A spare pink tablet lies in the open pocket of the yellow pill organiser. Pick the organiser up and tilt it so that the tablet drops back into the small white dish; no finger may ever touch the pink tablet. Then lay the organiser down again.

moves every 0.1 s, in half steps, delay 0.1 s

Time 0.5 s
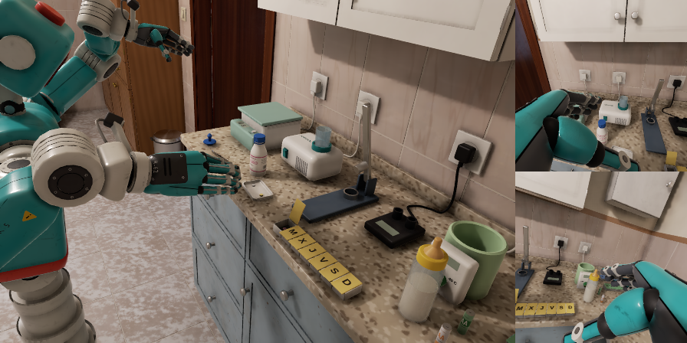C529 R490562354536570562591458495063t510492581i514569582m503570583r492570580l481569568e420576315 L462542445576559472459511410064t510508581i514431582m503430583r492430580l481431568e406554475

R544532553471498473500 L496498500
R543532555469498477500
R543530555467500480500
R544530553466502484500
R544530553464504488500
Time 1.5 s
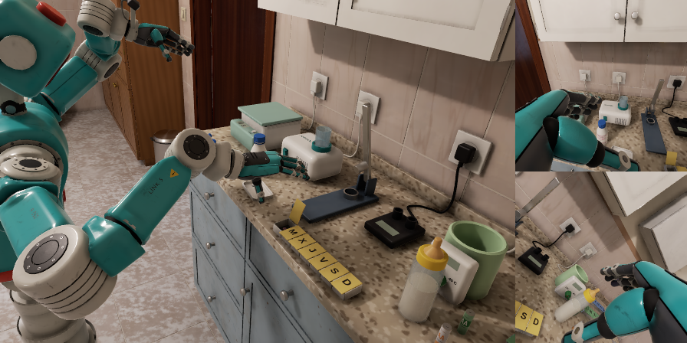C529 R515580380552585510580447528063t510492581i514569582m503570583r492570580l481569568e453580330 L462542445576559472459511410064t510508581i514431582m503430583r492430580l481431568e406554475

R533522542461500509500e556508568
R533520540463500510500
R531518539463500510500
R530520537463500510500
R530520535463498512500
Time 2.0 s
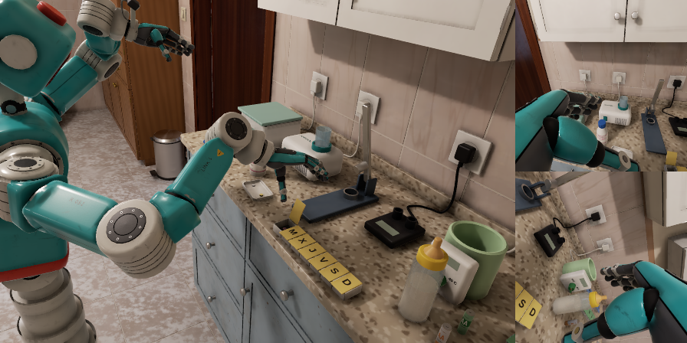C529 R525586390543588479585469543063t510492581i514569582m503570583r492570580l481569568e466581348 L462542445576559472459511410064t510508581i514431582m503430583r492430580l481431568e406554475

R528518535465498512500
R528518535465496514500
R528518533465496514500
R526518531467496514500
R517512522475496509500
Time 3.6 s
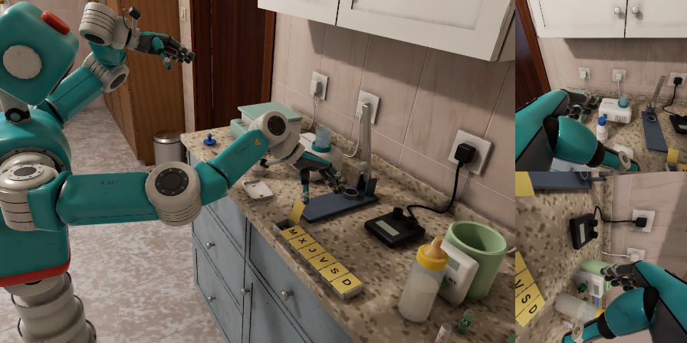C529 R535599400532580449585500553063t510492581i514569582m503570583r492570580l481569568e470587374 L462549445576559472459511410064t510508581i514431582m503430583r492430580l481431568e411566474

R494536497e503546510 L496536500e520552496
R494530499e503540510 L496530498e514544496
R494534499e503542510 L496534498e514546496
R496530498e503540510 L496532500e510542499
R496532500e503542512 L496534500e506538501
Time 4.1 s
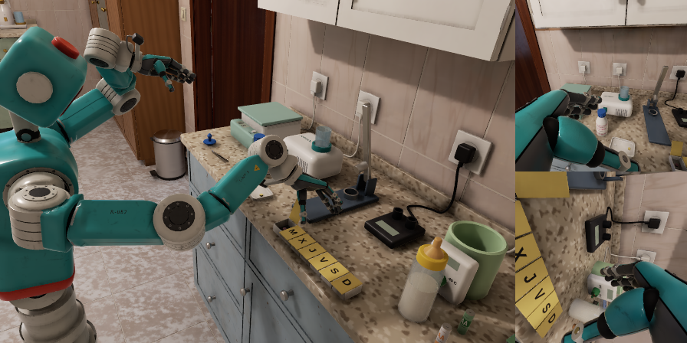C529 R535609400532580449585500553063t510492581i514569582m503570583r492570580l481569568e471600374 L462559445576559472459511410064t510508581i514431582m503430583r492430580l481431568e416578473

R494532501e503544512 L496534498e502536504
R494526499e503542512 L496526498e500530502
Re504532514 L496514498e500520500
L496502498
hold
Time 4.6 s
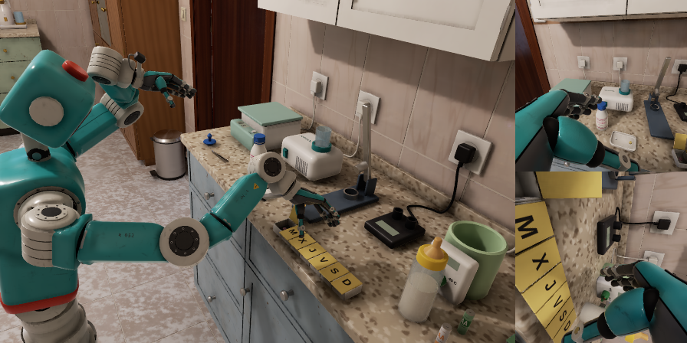C529 R535616400532580449585500553063t510492581i514569582m503570583r492570580l481569568e472609376 L462566445576559472459511410064t510508581i514431582m503430583r492430580l481431568e416584473

hold
hold
R496518498
R496534498 L496500500
R496544498
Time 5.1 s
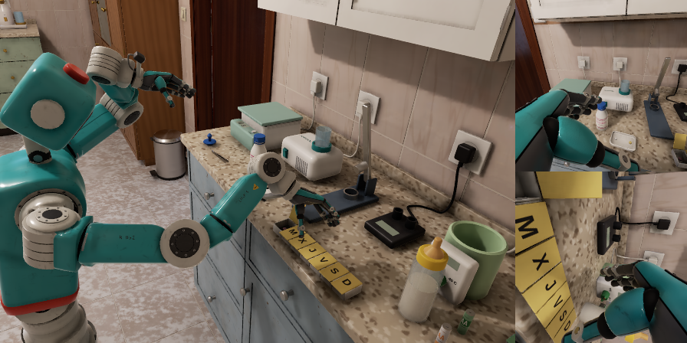C529 R535618400532580449585500553063t510492581i514569582m503570583r492570580l481569568e472611375 L462566445576559472459511410064t510508581i514431582m503430583r492430580l481431568e416583473

R496548500
R496544500
R496536498
R496528498
R496522498
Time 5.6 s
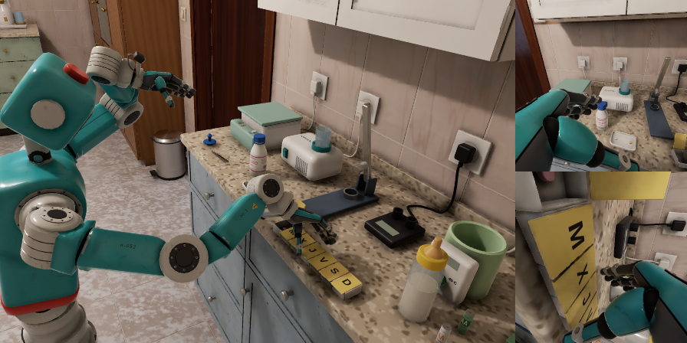C529 R535629399532580449585500553063t510492581i514569582m503570583r492570580l481569568e471617373 L461566445576559472459511410064t510508581i514431582m503430583r492430580l481431568e416583473

R496512498
hold
hold
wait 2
R496498500
R494498501
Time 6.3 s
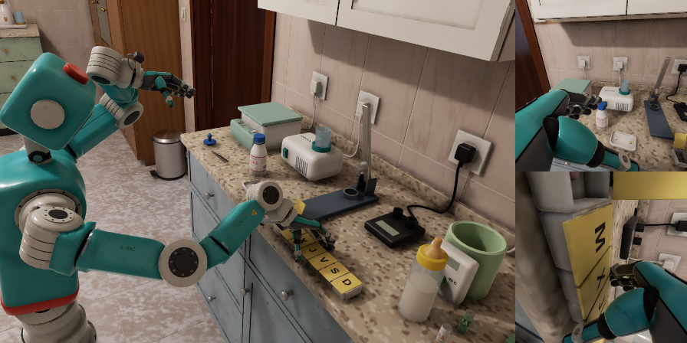C529 R535632399532580449585500553063t510492581i514569582m503570583r492570580l481569568e471618373 L461566445576559472459511410064t510508581i514431582m503430583r492430580l481431568e416583473

R494498499t501501500
R494498499
hold
hold
R498498500t499507501i500496501m500495500r500495500l500496502
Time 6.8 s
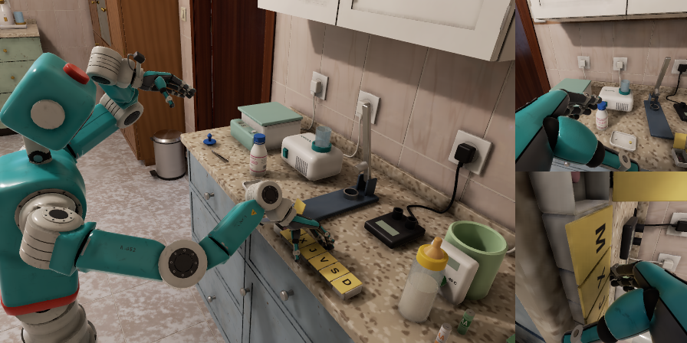C529 R534631399532580449585500553063t511493581i514569582m503570583r492570580l481569568e471618372 L461566445576559472459511410064t510508581i514431582m503430583r492430580l481431568e416583473

R500498502t499509501i500495501
Ri500494500m500495500r500495500
Rt500501500i500496500m500495500r500495500
Rt500498500i500496500m500495500r500495500l500496502
Ri500495500m500495500r500495500l500488503
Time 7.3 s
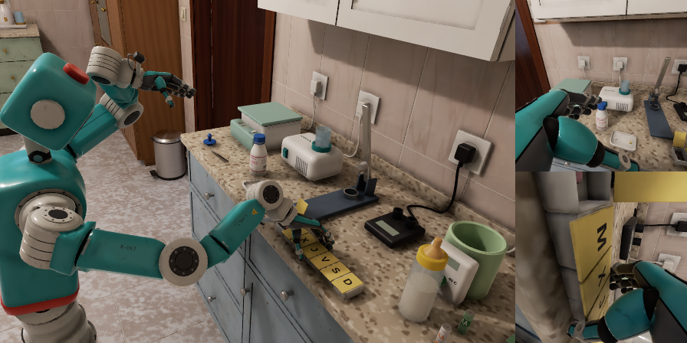C529 R535631400532580449585500553053t510499582i514562583m503562583r492562580l481564570e471618373 L461566445576559472459511410064t510508581i514431582m503430583r492430580l481431568e416583473

Rm500495500r500495500l500490502
Ri500496500m500495500r500495500l501496501
Ri500501500m500495500r500495500l500496500
Rt500503501i500499500m500500499r500495500l500499500
Rt500510501i500497500m500500499r500497500
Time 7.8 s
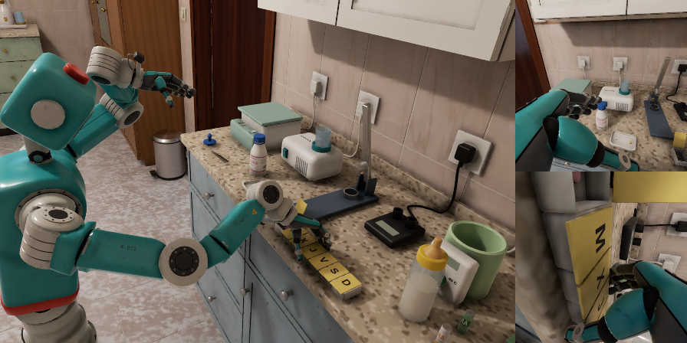C529 R535631400532580449585500553051t510497582i514559583m503557583r492556580l482553572e471618373 L461566445576559472459511410064t510508581i514431582m503430583r492430580l481431568e416583473

Rt500516501i500493500m500498500r500499500
R496496498t500517500i500492500m500496500r500498500l500501500
R494480503500498498500t500513500m500494500r500497500
R493462507497498494500t500512500i500490499m500493499
R486444520492496487500r501497500l500499500
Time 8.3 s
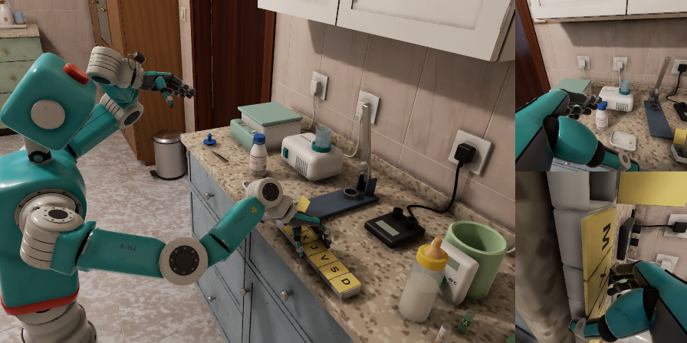C529 R535628400534579449584499554045t510503582i514558583m503558583r491554580l481554572e471616374 L462566445576559472459511410064t510508581i514431582m503430583r492430580l481431568e416583473

R480434535489492477500i499489499m500493499
R475436543485490472500
R473444545482490468500
R473454547482488468500
R473460547484488468500
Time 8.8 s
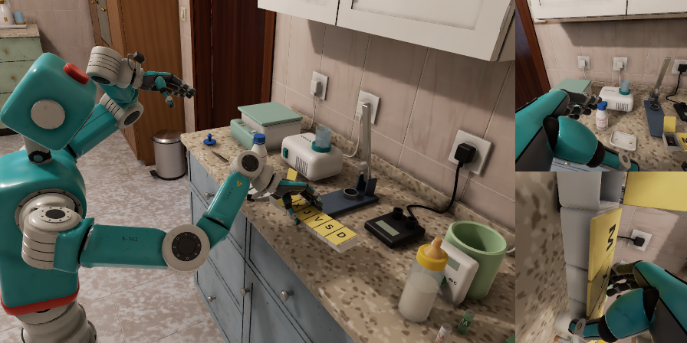C529 R530612412556560443577486562045t510503582i514557583m503557583r492554580l481553572e471614378 L461566445576559472459511410064t510508581i514431582m503430583r492430580l481431568e416583473

R473464547484490468500
R473468547482490468500
R473470547482490468500
R473472545484490468500
R473476545484490468500
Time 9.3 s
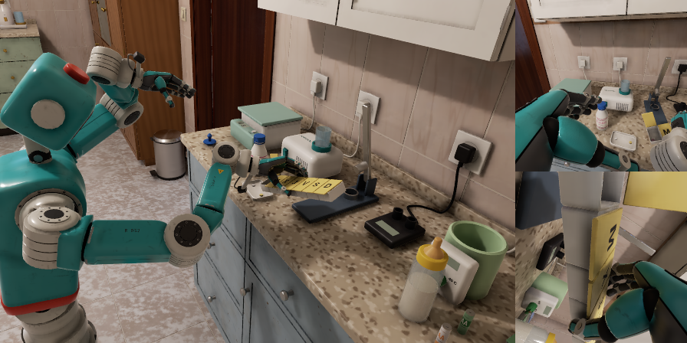C529 R524603425576530442565475572045t510503582i514557583m503557583r492554580l481553572e470613384 L461566445576559472459511410064t510508581i514431582m503430583r492430580l481431568e416583473

R473480545482490466500
R475482543482490466500
R475486543484490468500
R475488543484490468500
R475490543484490468500
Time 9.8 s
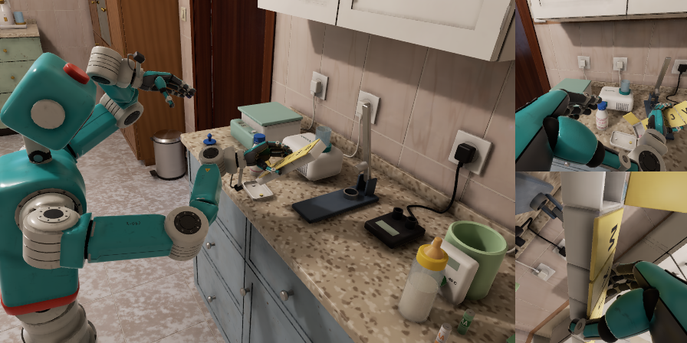C529 R518598437585496447549470582045t510503582i514557583m503557583r492553580l481553572e469614390 L461566445576559472459511410064t510508581i514431582m503430583r492430580l481431568e416583473

R475494543484490468500
R475498543482490468500
R474500539484490470500
R476502533487490471500e490498519
R484500518492494483500
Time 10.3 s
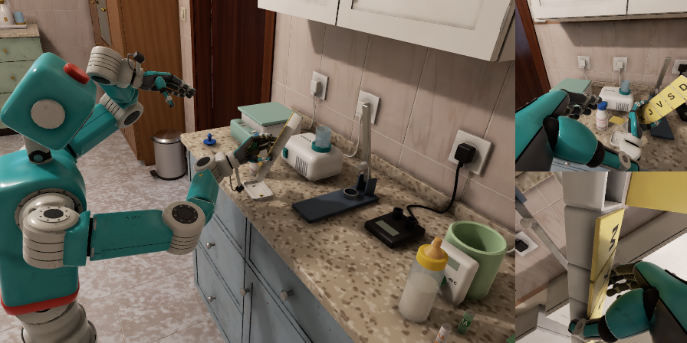C529 R512597449583464458532471590045t510503582i514557583m503557583r492553580l481553572e466615395 L461566445576559472459511410064t510508581i514431582m503430583r492430580l481431568e416583473

R494498503
hold
R498498496500500500500
R498496498498500498500
R494494503493500491500
R489492509488498483500t498511500i500490500m500493499r499498500
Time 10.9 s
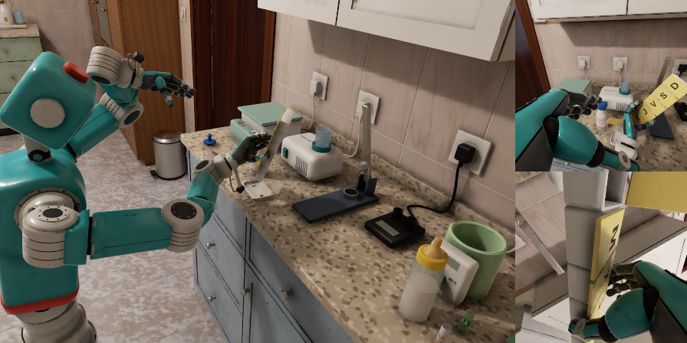C529 R511597450582460460531472591045t510503582i514557583m503557583r492553580l481553572e466614396 L461566445576559472459511410064t510508581i514431582m503430583r492430580l481431568e416583473

R486492514485498478500
R484492516483498476500
R484492518483498474500
R484496516481498474500t500512500
R482506516481498474500
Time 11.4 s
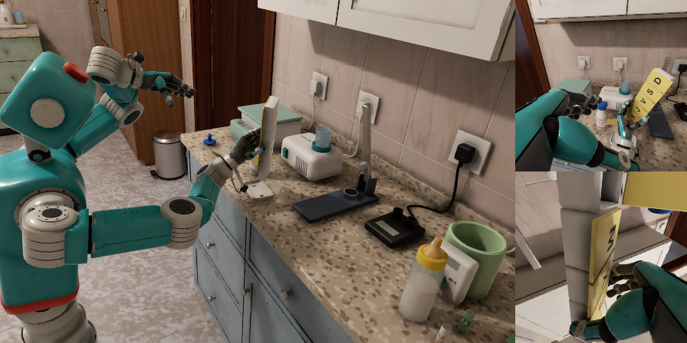C529 R508595456572438469524480595045t509502582i514557583m503557583r491553581l481553572e465614398 L461566445576559472459511410064t510508581i514431582m503430583r492430580l481431568e416583473

R478516515483498474500
R469520514483498476500
R465522510485498478500t501512501
R470514505491498479500
R480506500494500481500
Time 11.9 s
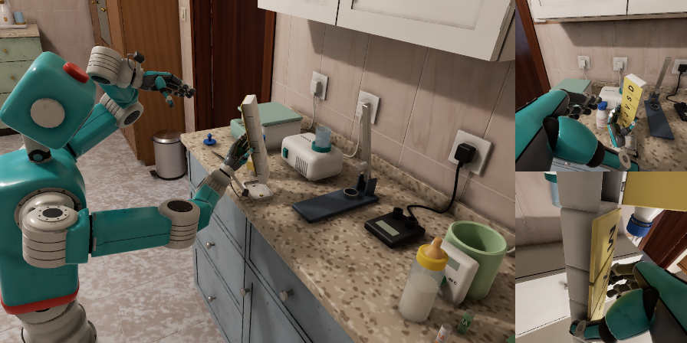C529 R501599460556419481519490598045t509502582i514557583m503557583r491553581l481553572e463616399 L461566445576559472459511410064t510508581i514431582m503430583r492430580l481431568e416583473

R488500497496500482500
R488498497496500482500
R486496500496500482500
R484496500496500482500
R482496500496500482500
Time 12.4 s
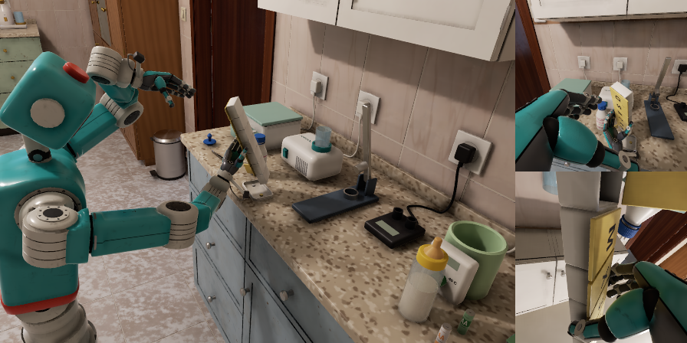C529 R497600461542410485517492598045t510501582i514557583m503557583r491553581l481553572e463617400 L461566445576559472459511410064t510508581i514431582m503430583r492430580l481431568e416583473

R482496500496500484500
R484496498496500484500
R486496498498500484500
R490498497499500490500
R494498497
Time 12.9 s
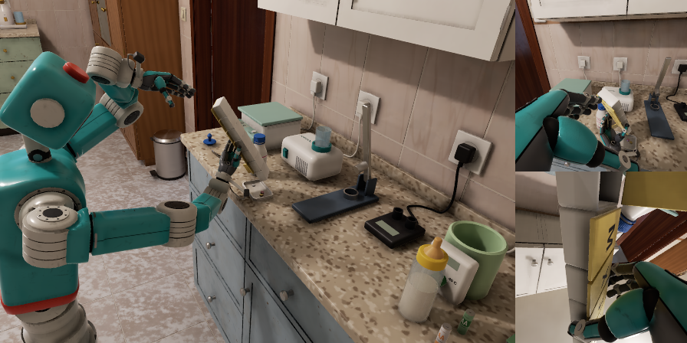C529 R493599462528405488516492598045t510501582i514557583m503557583r491553581l481553572e462617401 L461566445576559472459511410064t510508581i514431582m503430583r492430580l481431568e416583473

hold
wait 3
R497496492
hold
hold
R498496496
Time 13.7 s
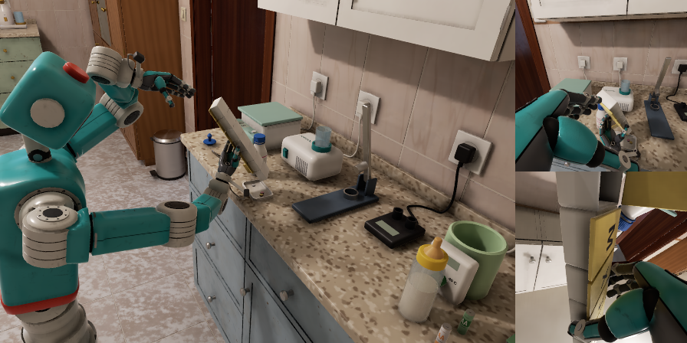C529 R493599462528405488516492598045t510501582i514557583m503557583r491553581l481553572e463617400 L461566445576559472459511410064t510508581i514431582m503430583r492430580l481431568e416583473

hold
R497496494
R504492481505502511500
R514486468513504525500
R519484459518506530500
R521484459518506532500e514492478
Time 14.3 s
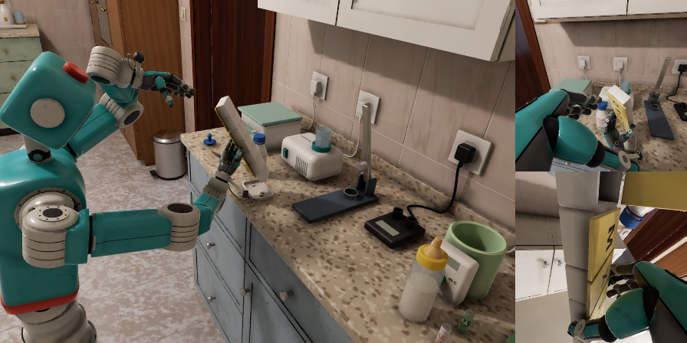C529 R496597457541411480520487597045t510501582i514557583m503557583r491553581l481553572e465616396 L461566445576559472459511410064t510508581i514431582m503430583r492430580l481431568e416583473

R521486459518506532500
R521488459518506532500
R523490459518506534500
R523492459518506534500
R522494461518508532500t501514500r501498500
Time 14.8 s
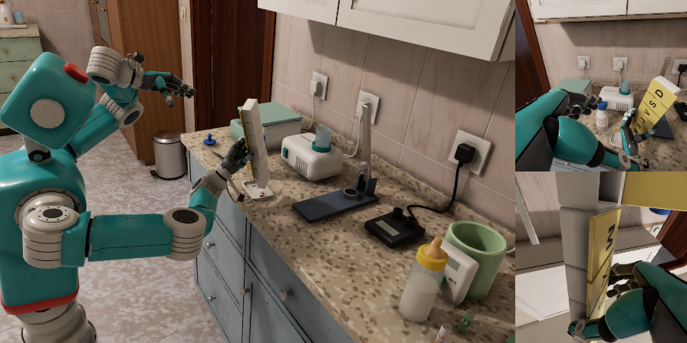C529 R504595446564433464531479593045t510501582i514557583m503557583r491553581l481553572e468615389 L461566445576559472459511410064t510508581i514431582m503430583r492430580l481431568e416583473

R522494461518508532500
R522496461518506532500
R520498463518506532500
R522500463518506532500t499512500
R522502461518506532500
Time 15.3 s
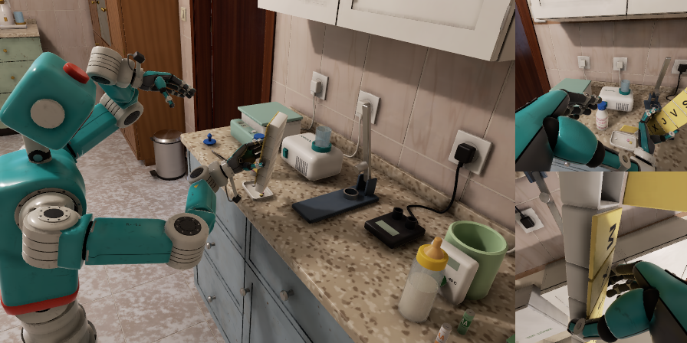C529 R511596436578462450543476587045t511502582i514557583m503557583r491553581l481553572e470616385 L461566445576559472459511410064t510508581i514431582m503430583r492430580l481431568e416583473

R522504461520508532500e505492487
R522506463520508532500
R522508463520506532500
R522510461518506532500
R522512461518506532500
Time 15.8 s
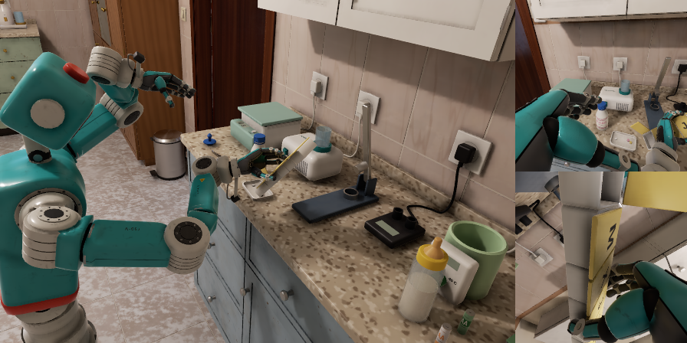C529 R517599425581496441556476579045t511502582i514557583m503557583r492553581l481553572e471615380 L461566445576559472459511410064t510508581i514431582m503430583r492430580l481431568e416583473

R522516461520506530500
R524518461520506530500t498512500
R524520463520506532500
R522522463520506532500
R522526461520506532500
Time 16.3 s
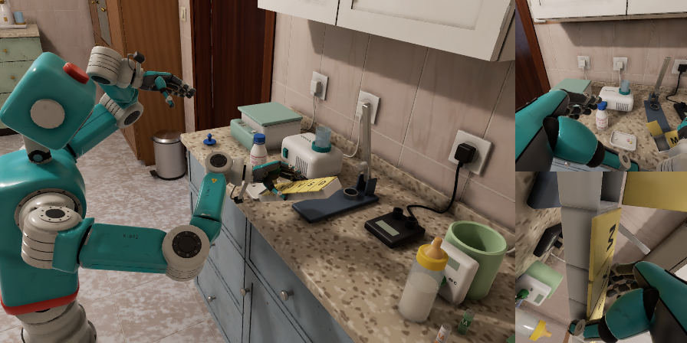C529 R524606415574530439567480572045t510502582i514557583m503557583r492553581l481553572e471615376 L461566445576559472459511410064t510508581i514431582m503430583r492430580l481431568e416583473

R524528461522508530500
R524530461522508530500
R522536461520506532500
R522542461520506532500
R522550461520506530500
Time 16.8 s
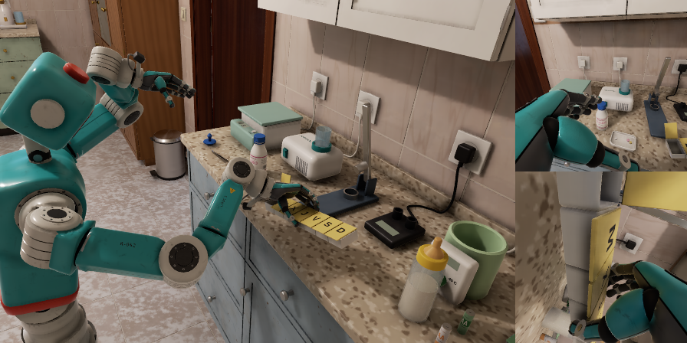C529 R531616405556561444576488564045t510502582i514557583m503557583r492553581l481553572e471616371 L461566445576559472459511410064t510508581i514431582m503430583r492430580l481431568e416583473

R520558463519506528500
R513554474514504520500
R506544485507502511500t501513500i499491499r501498499
R499530494
R498518498502500502500
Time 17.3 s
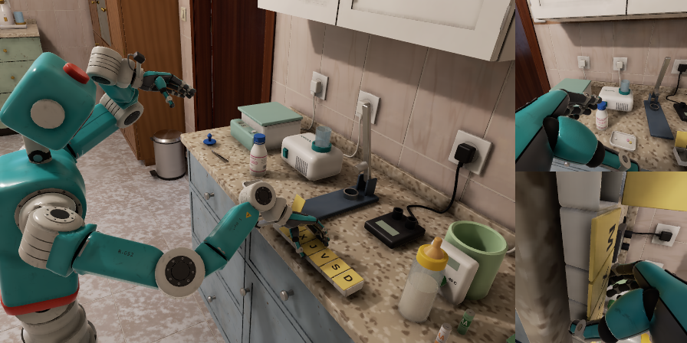C529 R534630399544575450579494561044t510503582i514557583m503557583r492553580l481553572e470620368 L461566445576559472459511410064t510508581i514431582m503430583r492430580l481431568e416583473

R496510498
R496502500500500500500
R496498500
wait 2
Rt499512500m500494498r500498500
R496498502
R496498504
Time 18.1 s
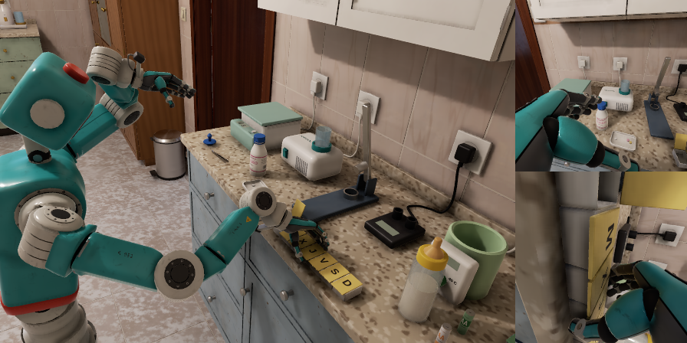C529 R534631399543575450579494560044t510503582i514557583m503557583r492553580l481553572e470621368 L461566445576559472459511410064t510508581i514431582m503430583r492430580l481431568e416583473

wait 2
Rt500510501m500494499
Rt500505500i500496500m500497499r500499500
Rt500499500i500501500m500501500r500501500
Rt500498500i500503500m500503500r500503500l500502500
Rt500496500i500505500m500505500r500505500l500505500
Rt500491499i500512499m500512500r500515500l500514496
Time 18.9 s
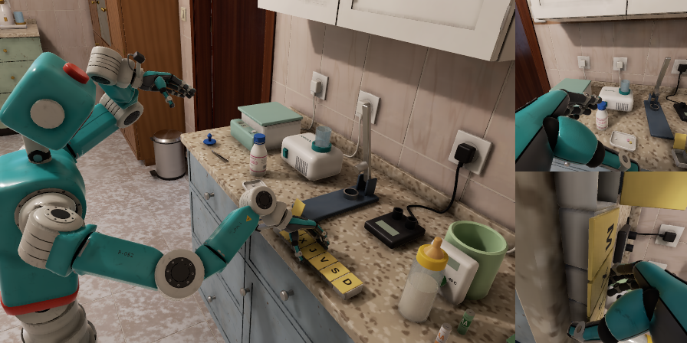C529 R534631400543575450579494560051t510499582i514560583m503560582r492556580l481556572e470621369 L461566445576559472459511410064t510508581i514431582m503430583r492430580l481431568e416583473

R496500500i500510499r500513500
Rm500507500l500509496
Rt500499500r500504500
R496498498
hold
hold
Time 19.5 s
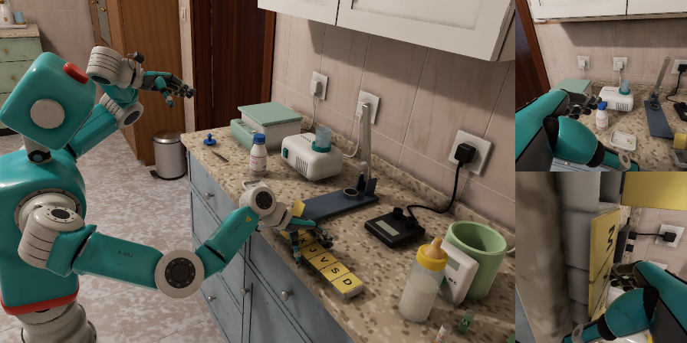C529 R534632400543575450579494560063t510492581i514570582m503570582r491570580l481568568e470621368 L461566445576559472459511410064t510508581i514431582m503430583r492430580l481431568e416583473

hold
R496486498
R494470499
R490452497e509472505
R488436497
R473430493
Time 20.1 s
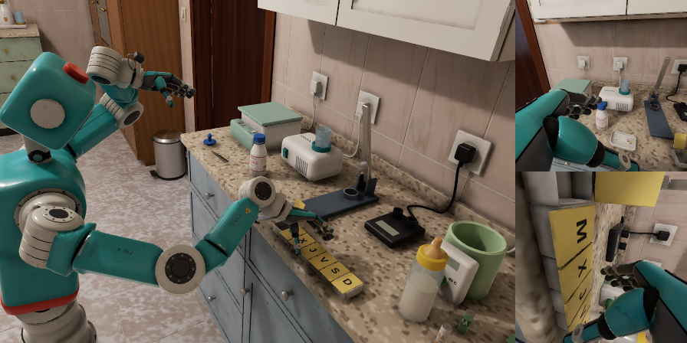C529 R533622399543575450579494560063t510492581i514570582m503570582r491570580l481569568e471616368 L461566445576559472459511410064t510508581i514431582m503430583r492430580l481431568e416583473

R452434489
R444450486
R448468488
R465484492
R483494496
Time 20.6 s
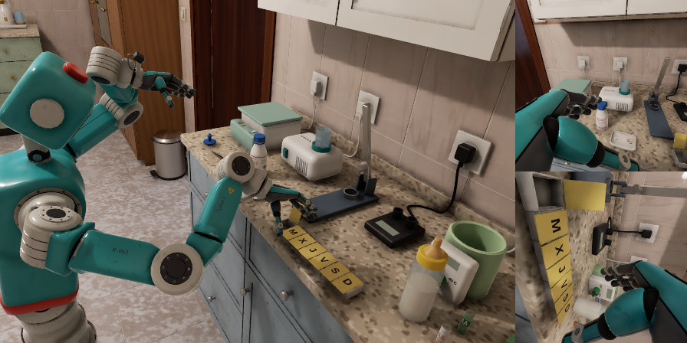C529 R522611396543575450579494561063t510492581i514570582m503570583r491570580l481569568e471613364 L461566445576559472459511410064t510508581i514431582m503430583r492430580l481431568e416583473

hold
hold
hold
hold
hold
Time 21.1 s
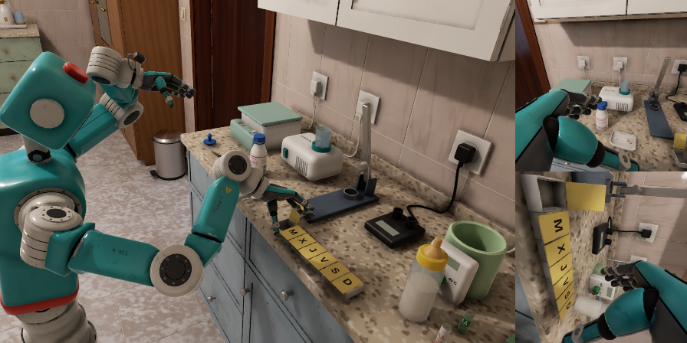C529 R522611396543575450579494560063t510492581i514570582m503570583r491570580l481569568e471613364 L461566445576559472459511410064t510508581i514431582m503430583r492430580l481431568e416583473

hold
hold
hold
hold
hold
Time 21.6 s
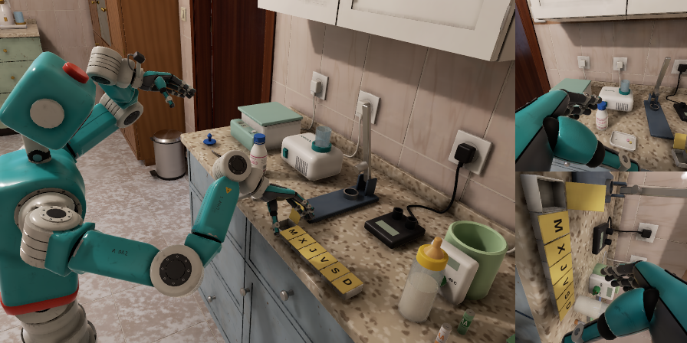C529 R522611396543575450579494560063t510492581i514570582m503570583r491570580l481569568e471613364 L461566445576559472459511410064t510508581i514431582m503430583r492430580l481431568e416583473

done
